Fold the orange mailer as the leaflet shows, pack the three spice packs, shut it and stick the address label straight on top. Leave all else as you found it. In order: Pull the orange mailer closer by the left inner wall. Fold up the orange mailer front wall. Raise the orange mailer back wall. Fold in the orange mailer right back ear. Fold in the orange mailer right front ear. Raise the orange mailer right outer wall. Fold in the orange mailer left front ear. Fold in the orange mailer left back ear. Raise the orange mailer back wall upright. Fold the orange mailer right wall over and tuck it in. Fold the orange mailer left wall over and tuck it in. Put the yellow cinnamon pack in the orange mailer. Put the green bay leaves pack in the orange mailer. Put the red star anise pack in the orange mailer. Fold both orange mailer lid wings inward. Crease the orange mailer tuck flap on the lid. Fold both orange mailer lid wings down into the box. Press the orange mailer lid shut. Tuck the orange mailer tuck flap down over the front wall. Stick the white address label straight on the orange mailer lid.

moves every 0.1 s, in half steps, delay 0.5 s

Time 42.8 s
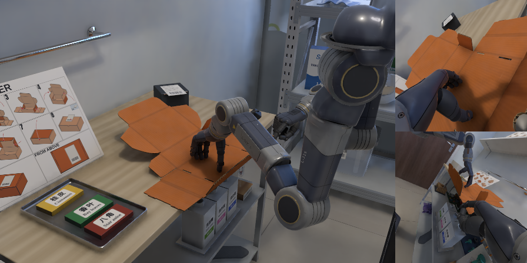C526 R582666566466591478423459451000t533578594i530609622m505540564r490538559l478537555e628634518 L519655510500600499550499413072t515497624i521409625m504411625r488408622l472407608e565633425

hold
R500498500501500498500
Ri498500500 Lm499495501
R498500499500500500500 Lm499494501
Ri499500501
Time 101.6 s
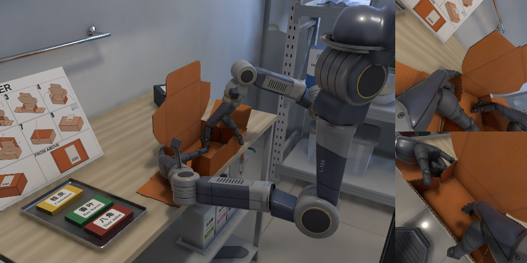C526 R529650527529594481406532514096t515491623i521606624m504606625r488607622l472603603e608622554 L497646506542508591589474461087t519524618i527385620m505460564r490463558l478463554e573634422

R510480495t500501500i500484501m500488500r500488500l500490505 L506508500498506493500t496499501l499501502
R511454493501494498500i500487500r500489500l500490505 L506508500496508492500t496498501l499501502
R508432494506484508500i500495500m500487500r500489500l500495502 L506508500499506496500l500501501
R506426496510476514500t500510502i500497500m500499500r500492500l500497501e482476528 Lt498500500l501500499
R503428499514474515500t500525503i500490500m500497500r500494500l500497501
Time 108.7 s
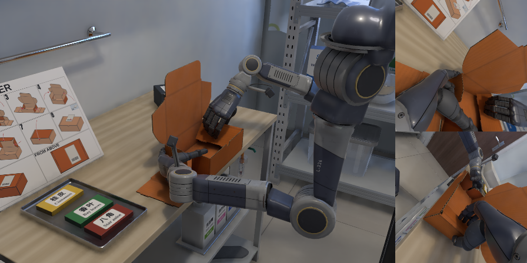C526 R525647544475596514451501413039t515518624i520573625m504572625r488569622l472571609e619622560 L498646506545508589586470459088t515525618i526385620m505460564r490463558l479463555e571634422

R503516499t501509499i501497500m500498500r500498500l500498500
Rt501505499i500499500l500498500
Rt501502500i500500501m500499500
Rt501501500i500501500
R501502498497500501500t502503500i500499500
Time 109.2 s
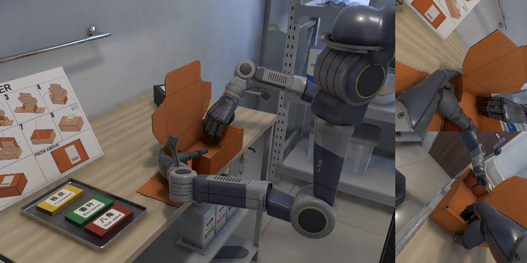C526 R526654545485598510451501413028t515524624i520568624m504568625r488566622l472568609e617621561 L498646506545509589586470459088t515525618i526385620m505460564r490463558l479463555e571634422

R501500503487500506500t502514497i500493498m500497499
R505498510480500510500t502518496i500491498
R506496513476500513500t502519495i500490498m500495499r500497500l500498500
R504496512478500514500t502518495i499489497m500493498r500495498
R503496510487500508500t502517495i499487497m500491498r500493498l500498500e510500501
Rt502518495i499486496m500491497r500492497l500498500
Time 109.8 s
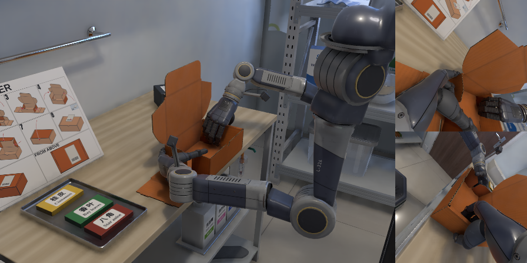C526 R526654545484598508451499413028t515524624i521568625m504567625r488565622l472566609e618622560 L498646506545508589586470459087t515525618i526385620m505460564r490463558l479463555e571634422

Rt502519494m500491497
Rt502520494i500487496m501492497l500498500
Rt503521493m501492497l501498500
Rt503521492i499488496m500492497r501495499l501497500
R499498497t503523491i499488496m500492497l500497500
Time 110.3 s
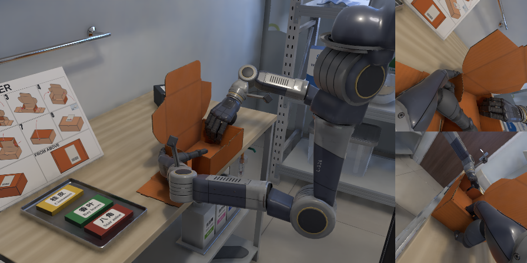C526 R527654546475597491453480414020t515530623i521565625m504566625r487565622l472564609e621623558 L498646506545508589586470459087t515525618i526385620m505460564r490463558l479463555e571634422

Rt502523491r501496499
Rt503524490i500490496m500494498r500496499l500497499
R498498495497500501500t503525490i500490497m500494499r500498500
Rt503526489i499489496m500493498
Rr500497499
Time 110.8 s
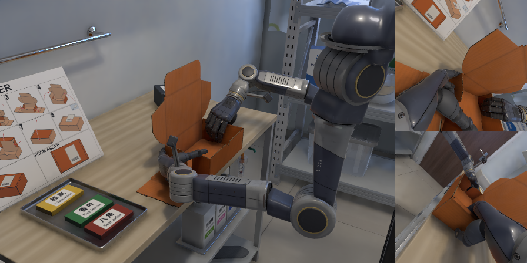C526 R527654547475597491453480414009t516534623i521558623m504559624r488560621l473561609e622623559 L498646506545508589586470460088t515525618i526385620m505460564r490463558l479463555e571634422

R500498494501500503500t502523490i499492496m501494497
R500498494505504515500t501517494i500495498m501496498r500498499
R503498492509508529500t501513496i500497499m500497499l501499500
R503498492512508534500t500510497i500498500m500498499r500499500
R500498494513508534500t500509498i501500500
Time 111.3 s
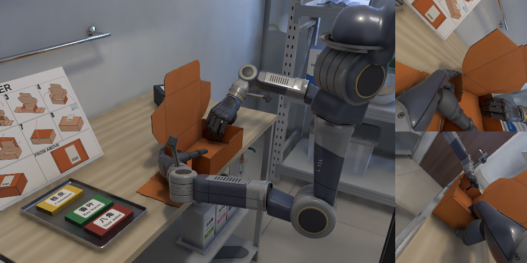C526 R527654548475596491453480414004t516536623i520555624m504556624r488558621l472560609e621623559 L498646506544508589587470460088t515525618i526385620m505460564r490463558l479463555e571634422

R500500494513508534500t500508498i500501500m500498499
R500502494512508534500t499507498i500502500m500499499
R499506496507506522500t499507498i500501500
R499512497t498507498
R499518497t498506498
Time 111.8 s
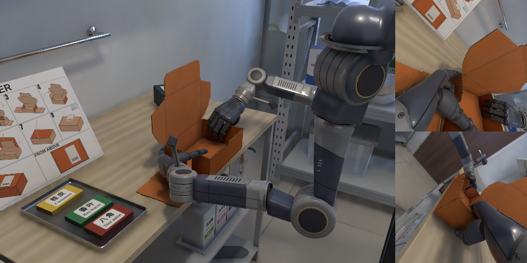C526 R527654547460591498453478415006t516535623i520555624m504556624r488558621l472561610e628628550 L497646506544508589587470460088t515525618i526385620m505460564r490463558l479463555e571634422

R499524497499500502500
R499530497
R499534497t502507498m500501500r500499500l501498499
R498534499m500501501
hold
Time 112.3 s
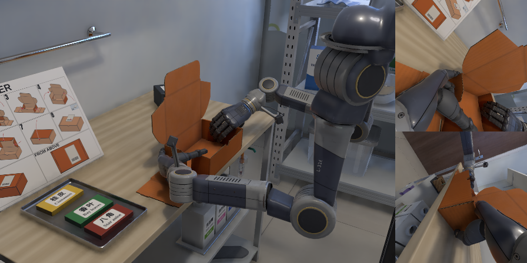C526 R526654547441581508453475415008t515533624i521557624m504556624r487559622l472562610e633633535 L497646505545508589587470460088t515525618i526384620m505460564r490463558l479463555e571633422

Rl501499500
Rr500498499
Rt503508498i500499500m500499499 L501506503499502496500l501499500
R496528499t504515496i500496499m500497499r500497499l501498499 L496496499494502492500
R496524499t504518494i500494498l501497499 L490486492489500490500l501498499
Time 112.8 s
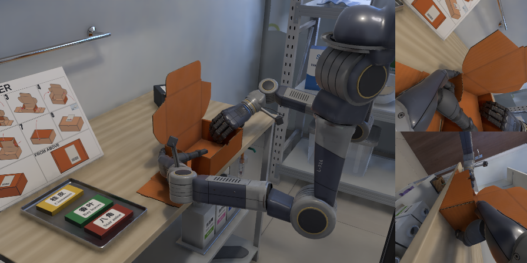C526 R527655547442581508453474416009t513533623i521557624m504557624r487559622l472563609e633632535 L498646505545508589586471459087t516525618i526384620m505460564r490463558l479463555e570633421

R496520499t504519494m500496499r501497499l501498499 L483476488487500489500l501499500
R497516497 L478474479486502491500i500501500
R497514497i499496498 L478480478489504496500l500501500
Rl500499500 L488490485l500501500
hold
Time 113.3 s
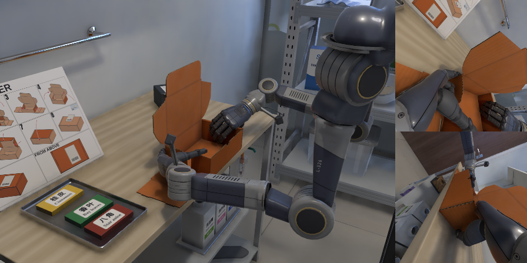C526 R527655547443582508452475416006t513535623i521554623m504557624r487559622l472563609e633633535 L497644504546510588585465460086t514524618i525386621m505460564r490463558l479462554e569633421

hold
R500500500500500500500
L500500500
Ri500495499
Ri500492498m500494498l500499500
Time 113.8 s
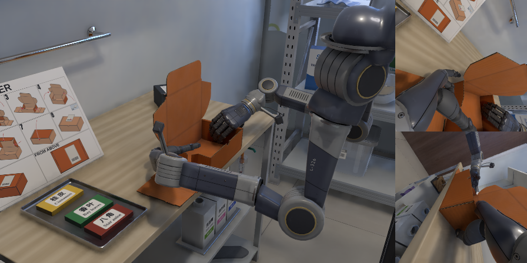C526 R527655547442581508453475416005t513535623i520554623m504556625r488559622l472564609e633633535 L493640500548515587583459462085t514524618i525388621m505460564r490463558l479462554e563632418

hold
Rt503518493i500492497
R501506496501500504500t503519493l500498500 L494494492497502501500
R501510496501498509500 L486488478494502504500
R501512496 L483484458489504513500
